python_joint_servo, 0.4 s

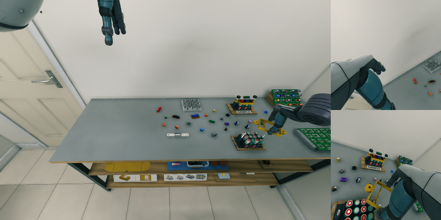R joints 70 93 -65 121 46 -62 75, 567 -561 154, 0 -1 -100, 85 -53 0, 45, tips 21 13 153, 21 102 155, 9 56 79. L joints 111 42 -50 113 69 -111 57, 656 159 553, 0 0 -100, -100 0 0, 119, tips 21 14 152, 30 -130 154, 6 -130 154. Torso joints 495. Base. Camera 188 -1 646, 72 -1 -70, -2 -100 0
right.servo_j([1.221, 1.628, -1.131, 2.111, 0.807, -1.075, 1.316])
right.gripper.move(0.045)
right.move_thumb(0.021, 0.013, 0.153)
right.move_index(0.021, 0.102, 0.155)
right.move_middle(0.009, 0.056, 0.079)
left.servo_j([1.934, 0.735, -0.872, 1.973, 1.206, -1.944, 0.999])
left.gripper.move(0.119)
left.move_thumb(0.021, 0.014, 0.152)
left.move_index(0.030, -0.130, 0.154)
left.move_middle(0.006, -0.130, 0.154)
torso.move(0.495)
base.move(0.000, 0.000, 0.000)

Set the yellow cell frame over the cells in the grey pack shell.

right.servo_j([1.196, 1.666, -1.128, 2.128, 0.900, -0.860, 1.028])
right.gripper.move(0.030)
right.move_thumb(0.022, 0.030, 0.152)
right.move_index(0.022, 0.085, 0.153)
right.move_middle(0.009, 0.056, 0.078)
